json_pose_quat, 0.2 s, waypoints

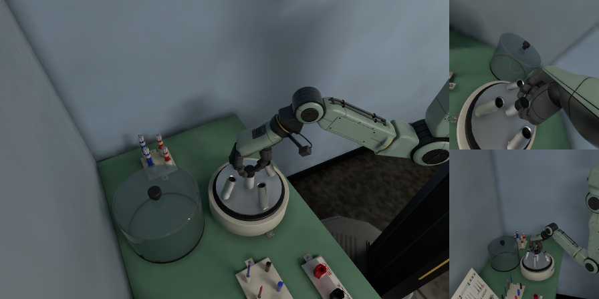R 521 106 975, 2 1 -100, 97 26 3, 21, tips 12 35 148, 32 72 150, 9 77 150, -14 52 67. Base. Camera 449 626 1669, 18 -63 -76, -97 -26 -2
{"arm": {"position": [0.521, 0.106, 0.975], "rotation": [0.006, 0.610, 0.792, 0.011], "gripper": 0.021, "thumb": [0.012, 0.035, 0.148], "index": [0.032, 0.072, 0.150], "middle": [0.009, 0.077, 0.150], "ring": [-0.014, 0.052, 0.067]}, "base": [0.000, 0.000, 0.000]}

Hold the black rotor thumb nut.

{"arm": {"position": [0.522, 0.104, 0.977], "rotation": [0.012, 0.641, 0.767, 0.010], "gripper": 0.006, "thumb": [0.029, 0.068, 0.136], "index": [0.029, 0.058, 0.144], "middle": [0.007, 0.060, 0.142]}}
